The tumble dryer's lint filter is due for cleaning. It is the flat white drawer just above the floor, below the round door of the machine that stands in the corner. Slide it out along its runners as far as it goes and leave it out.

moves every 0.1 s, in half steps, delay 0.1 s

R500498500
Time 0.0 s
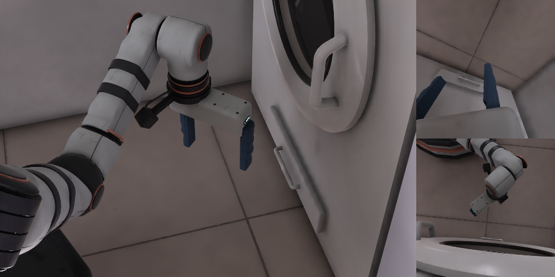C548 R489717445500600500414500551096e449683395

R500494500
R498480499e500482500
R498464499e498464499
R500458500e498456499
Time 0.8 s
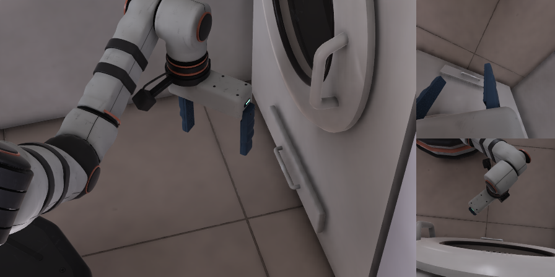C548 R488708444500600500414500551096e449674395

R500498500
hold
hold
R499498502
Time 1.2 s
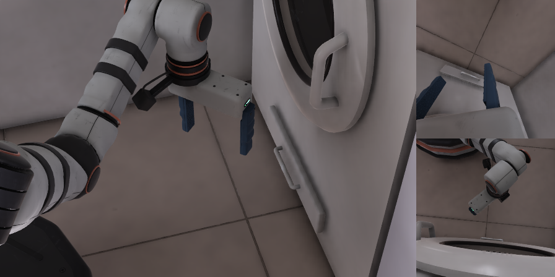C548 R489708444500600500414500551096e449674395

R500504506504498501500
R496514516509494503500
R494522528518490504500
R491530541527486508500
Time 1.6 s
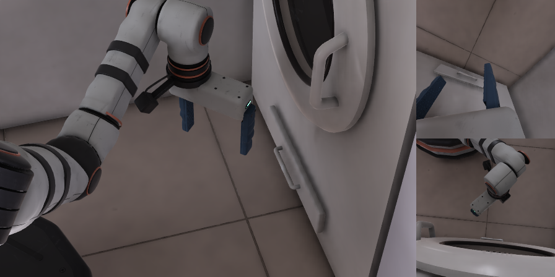C548 R488710447498600505412496548096e450674394

R487536553536484511500
R483538562544484514500
R479532569550484514500
R477526573558490517500
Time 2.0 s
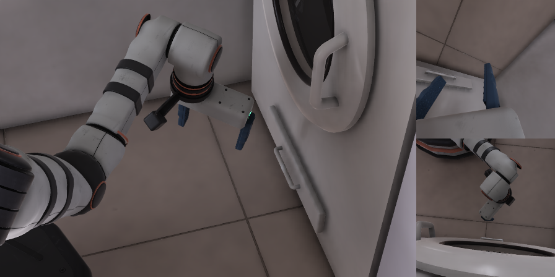C548 R485718459486594531408476532096e451677391

R477514573565496520500
R486502567570504519500
R499488559571516520500
R519478546571530522500
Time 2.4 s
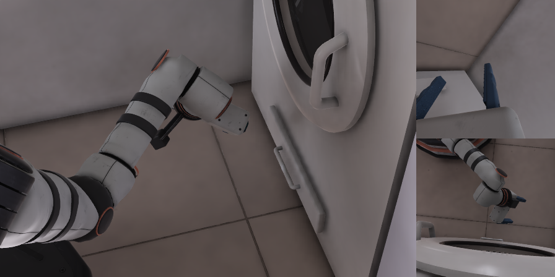C548 R481721475473566570413451512096e454682384

R544474525566542522500
R572476501560554522500
R596488476549564522500
R616506447538574523500
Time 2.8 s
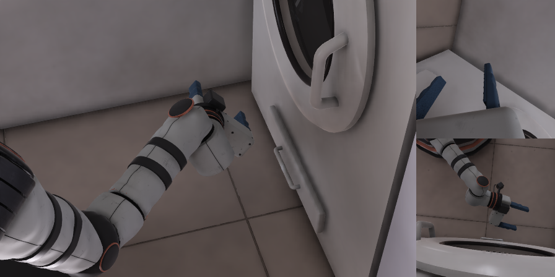C548 R493716479495522597427433512096e456687373

R627528421527580525500
R625546399517584530500
R610560387508582535500e501510456
R583566390504578540500
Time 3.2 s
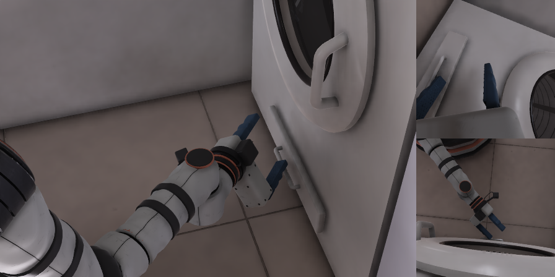C548 R519724461549510587457416534096e458690362

R545558419503572548500
R502546460510564555500
R468520501518554556500
R448516519519546554500
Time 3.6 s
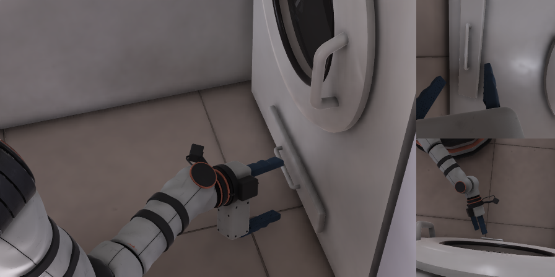C548 R525734447578531555511408537096e456691359

R439514522515536550500
R439512522511528545500
R444508520508520537500
R456504516505514527500
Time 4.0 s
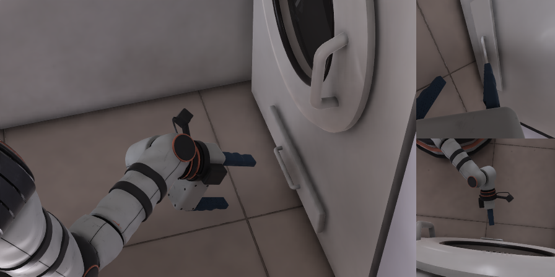C548 R512738452574554539551416520096e449690367

R471502510502508518500
R485500507
hold
hold
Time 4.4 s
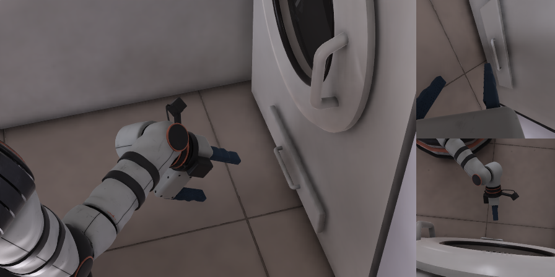C548 R507738454570562536561422517096e447690370

hold
hold
R529508496498502506460
R556516493494504511460
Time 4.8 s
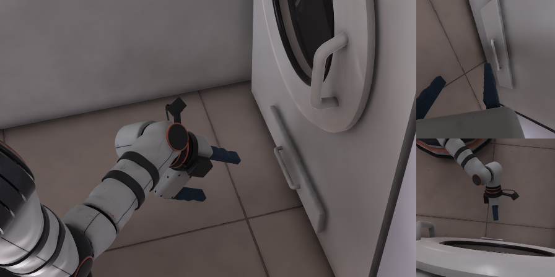C548 R507739454569562536561423517096e447690371

R567520491493504512460
R565518490493504512460
R565518490493504512474
R565516492493504512500
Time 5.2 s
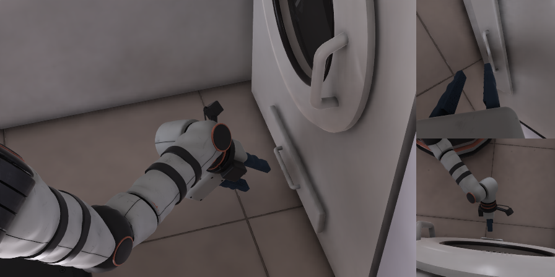C548 R522743452565570530568429518033e461685374

R550518497495502509500
R531516503
R516512504500500500500
R509508503
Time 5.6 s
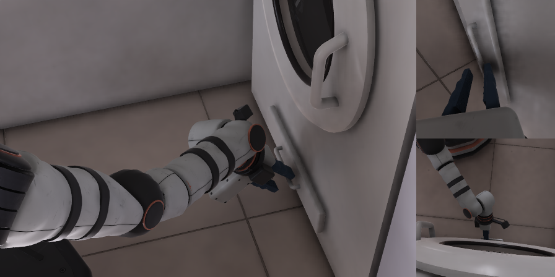C548 R532747451562574527572433519030e471676381

R504504501
R502502501
hold
hold
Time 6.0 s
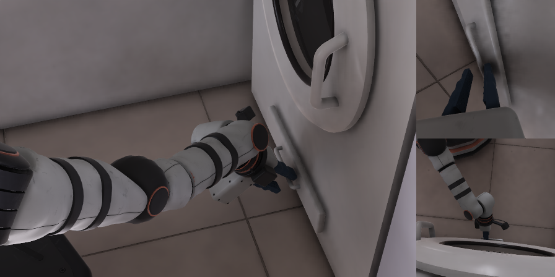C548 R533748452562574527572433518030e473673384

hold
R500500500500500500470
hold
hold
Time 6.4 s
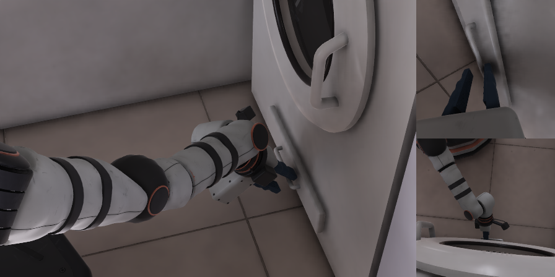C548 R533748452562574527572433518027e473673385

hold
hold
hold
hold
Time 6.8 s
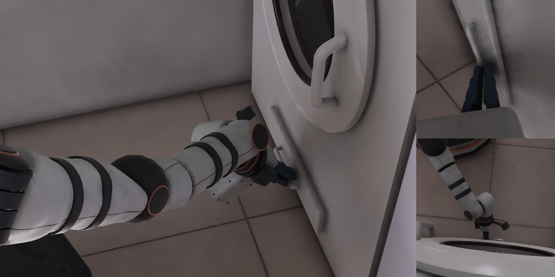C548 R533748452562574527572433518007e473673385

hold
R491500497
R477498494
R455498488
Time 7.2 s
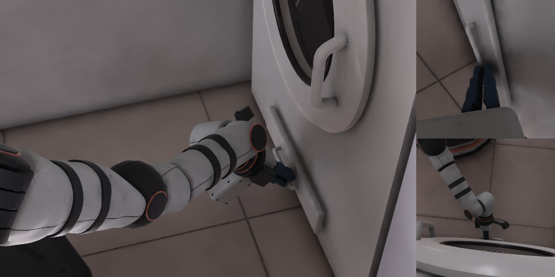C548 R531748451562574527572433518007e472674383

R440498484
R430498483
R424498480
R425498479
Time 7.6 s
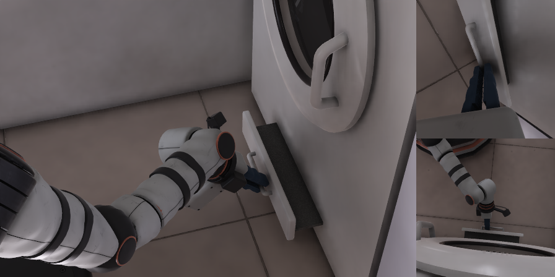C548 R517748448562574527572433518007e462685374

R430498481
R438498483
R446498484
R460498487
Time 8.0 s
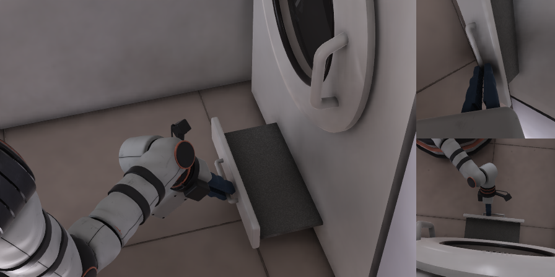C548 R503748444562574527572433518007e449691367

R469498491
R479500492
R485498494
R489498496
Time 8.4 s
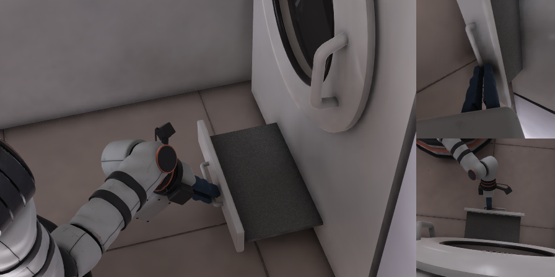C548 R497748442562574527572433518007e443692365

R492498497
R493500495
hold
hold
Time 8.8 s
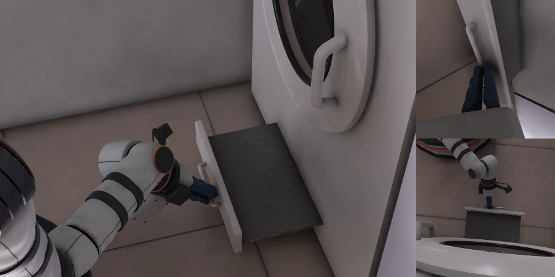C548 R496748442562574527572433518007e442692364

R500498500500500500500
hold
hold
hold
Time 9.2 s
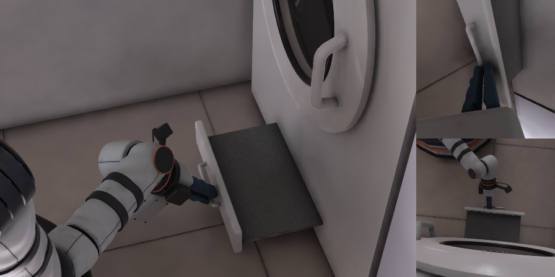C548 R496748442562574527572433518007e442692364

R500498500500500500531
hold
hold
hold
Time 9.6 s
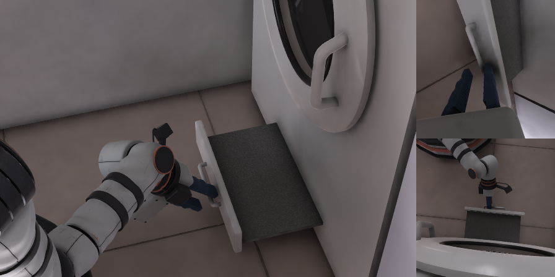C548 R496748442562574527572433519039e442692364

R496496499500500500510
R491490495
R490476492500500500523
R493458491
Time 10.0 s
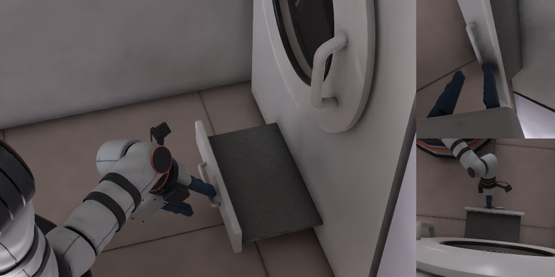C548 R495747441562574527572433519053e441692363

R497442490500500500532
R499430487
R500426487
R502434490
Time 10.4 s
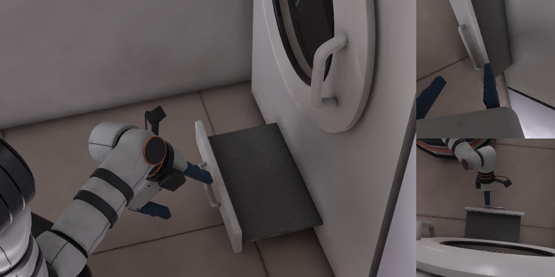C548 R494733439561574528572433519096e438693360

R503450492
R501476496
hold
hold
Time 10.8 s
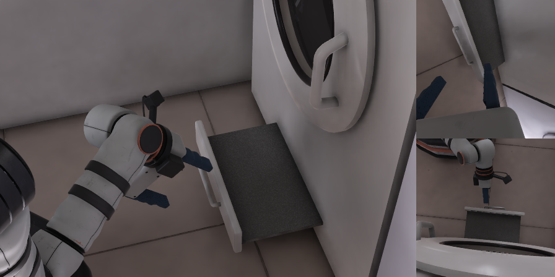C548 R494725438561574528572433519096e437693359

hold
R500498500
hold
hold
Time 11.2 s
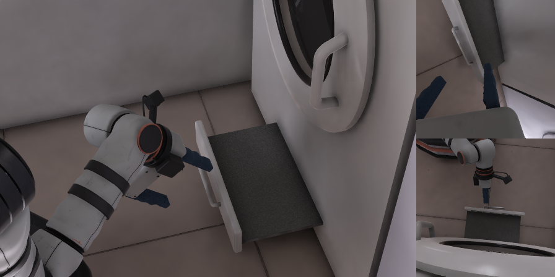C548 R494724438562574528572433519096e436693360

hold
hold
hold
hold
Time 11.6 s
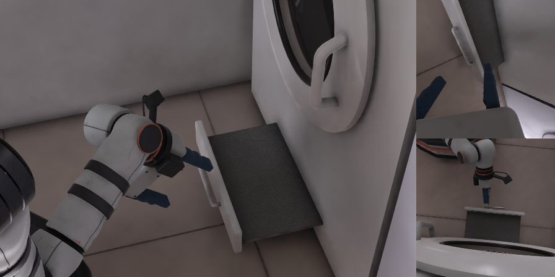C548 R494724438562574528572433519096e436693360

hold
hold
hold
hold
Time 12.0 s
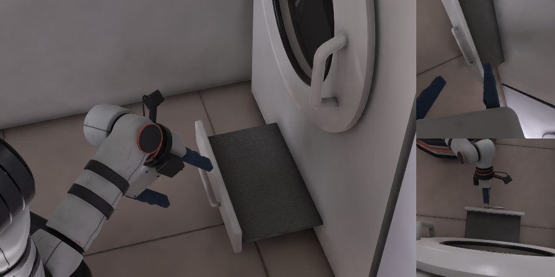C548 R494724438562574528572433519096e436693360

done
